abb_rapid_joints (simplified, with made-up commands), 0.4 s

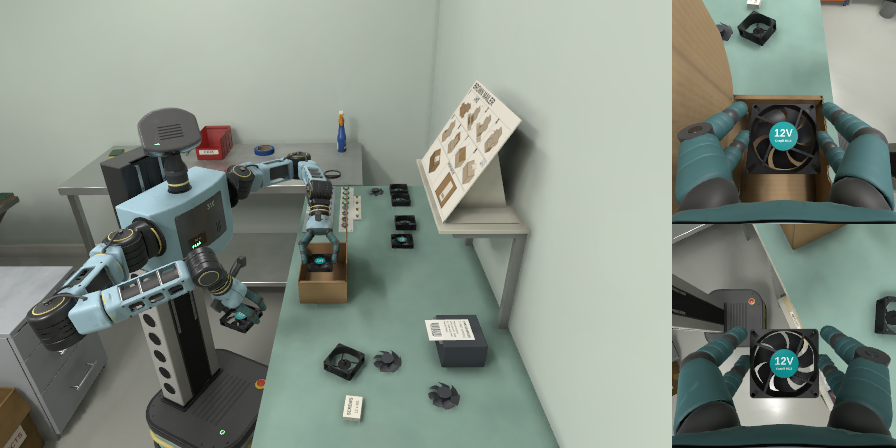R joints 90 74 -78 126 -66 78 -128, 379 -168 945, 0 47 -88, 100 0 0, 76, tips 19 -46 131, 19 46 131, -19 46 132, -19 -46 132. L joints 64 77 -61 130 -81 52 -107, 431 138 926, 30 -64 -71, -90 -43 0, 76, tips 19 46 131, 19 -46 131, -19 -46 132, -19 45 132. Torso joints 589. Base. Camera 1016 -862 1698, -40 77 -49, 89 45 -3
T_ROB_R: MoveAbsJ [90.2,73.8,-77.9,125.7,-65.6,77.6,-127.9], v10, fine, tool0;
T_ROB_R: g_MoveTo 75.5;
T_ROB_R: Set_thumb [18.7,-45.8,131.0];
T_ROB_R: Set_index [18.6,45.9,131.2];
T_ROB_R: Set_middle [-18.6,45.8,132.2];
T_ROB_R: Set_ring [-18.6,-45.6,131.9];
T_ROB_L: MoveAbsJ [64.0,77.3,-61.3,130.3,-80.5,52.3,-106.7], v10, fine, tool0;
T_ROB_L: g_MoveTo 75.8;
T_ROB_L: Set_thumb [18.7,46.2,131.1];
T_ROB_L: Set_index [18.6,-45.9,131.2];
T_ROB_L: Set_middle [-18.6,-46.1,131.9];
T_ROB_L: Set_ring [-18.6,45.2,131.8];
Set_torso [589.2];
Set_base [0.0,0.0,0.0];

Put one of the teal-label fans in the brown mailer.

T_ROB_R: g_MoveTo 75.4;
T_ROB_R: Set_thumb [18.7,-45.7,131.0];
T_ROB_R: Set_index [18.6,45.8,131.5];
T_ROB_R: Set_middle [-18.6,33.1,132.2];
T_ROB_R: Set_ring [-18.6,-31.4,131.9];
T_ROB_L: MoveAbsJ [57.9,75.4,-65.5,126.4,-85.5,46.2,-110.9], v150, fine, tool0;
T_ROB_L: g_MoveTo 75.5;
T_ROB_L: Set_thumb [18.7,46.1,131.1];
T_ROB_L: Set_index [18.6,-45.6,131.2];
T_ROB_L: Set_middle [-18.6,-31.7,131.9];
T_ROB_L: Set_ring [-18.6,31.0,131.8];
Set_base [0.1,-0.1,0.0];
